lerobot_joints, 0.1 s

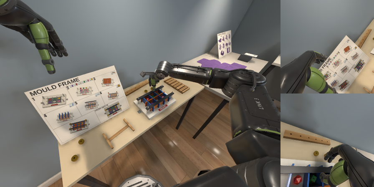R joints 92 50 -97 93 59 -63 59, 596 -266 111, 0 -2 -100, 99 -12 0, 38, tips 15 20 124, 23 73 125, 6 74 125, -10 40 66, -21 39 59. L joints 124 36 -77 101 90 -102 64, 443 126 424, 0 0 -100, -100 0 0, 96, tips 15 12 123, 21 -106 124, 4 -106 125, -13 -107 122, -28 -104 102. Torso joints 353. Base. Camera 102 -25 548, 70 -22 -68, -29 -96 0
{"right_j1.pos": 91.8, "right_j2.pos": 49.6, "right_j3.pos": -96.9, "right_j4.pos": 92.7, "right_j5.pos": 58.8, "right_j6.pos": -62.9, "right_j7.pos": 59.1, "right_grip.pos": 40, "right_thumb_x.pos": 14.9, "right_thumb_y.pos": 20.1, "right_thumb_z.pos": 124.0, "right_index_x.pos": 23.1, "right_index_y.pos": 73.4, "right_index_z.pos": 125.0, "right_middle_x.pos": 6.3, "right_middle_y.pos": 73.6, "right_middle_z.pos": 125.4, "right_ring_x.pos": -10.3, "right_ring_y.pos": 40.3, "right_ring_z.pos": 66.1, "right_little_x.pos": -21.1, "right_little_y.pos": 39.2, "right_little_z.pos": 59.1, "left_j1.pos": 124.3, "left_j2.pos": 36.2, "left_j3.pos": -76.7, "left_j4.pos": 100.6, "left_j5.pos": 90.0, "left_j6.pos": -102.0, "left_j7.pos": 64.1, "left_grip.pos": 100, "left_thumb_x.pos": 15.1, "left_thumb_y.pos": 12.0, "left_thumb_z.pos": 123.1, "left_index_x.pos": 21.1, "left_index_y.pos": -105.7, "left_index_z.pos": 124.2, "left_middle_x.pos": 4.0, "left_middle_y.pos": -106.2, "left_middle_z.pos": 125.3, "left_ring_x.pos": -12.5, "left_ring_y.pos": -106.9, "left_ring_z.pos": 121.5, "left_little_x.pos": -28.1, "left_little_y.pos": -104.4, "left_little_z.pos": 102.2, "t1.pos": 353.3, "forward.pos": 0.0, "left.pos": 0.0, "turn_left.pos": 0.0}

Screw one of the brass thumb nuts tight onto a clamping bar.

{"right_j1.pos": 91.0, "right_j2.pos": 42.3, "right_j3.pos": -97.3, "right_j4.pos": 83.7, "right_j5.pos": 56.7, "right_j6.pos": -65.8, "right_j7.pos": 66.7, "right_grip.pos": 40, "right_thumb_x.pos": 14.6, "right_thumb_y.pos": 19.5, "right_thumb_z.pos": 124.0, "right_index_x.pos": 23.2, "right_index_y.pos": 72.9, "right_index_z.pos": 125.1, "right_middle_x.pos": 6.2, "right_middle_y.pos": 73.5, "right_middle_z.pos": 125.4, "right_ring_x.pos": -10.4, "right_ring_y.pos": 40.3, "right_ring_z.pos": 65.4, "right_little_x.pos": -20.7, "right_little_y.pos": 39.3, "right_little_z.pos": 59.2, "left_j1.pos": 124.4, "left_j2.pos": 36.2, "left_j3.pos": -76.6, "left_j4.pos": 100.4, "left_j5.pos": 90.0, "left_j6.pos": -102.1, "left_j7.pos": 64.0, "left_grip.pos": 100, "left_thumb_x.pos": 15.1, "left_thumb_y.pos": 12.0, "left_thumb_z.pos": 123.1, "left_index_x.pos": 21.1, "left_index_y.pos": -105.7, "left_index_z.pos": 124.2, "left_middle_x.pos": 4.0, "left_middle_y.pos": -106.2, "left_middle_z.pos": 125.3, "left_ring_x.pos": -12.5, "left_ring_y.pos": -106.9, "left_ring_z.pos": 121.5, "left_little_x.pos": -28.1, "left_little_y.pos": -104.4, "left_little_z.pos": 102.2, "t1.pos": 352.3, "forward.pos": -0.1, "left.pos": 0.1, "turn_left.pos": 0.0}
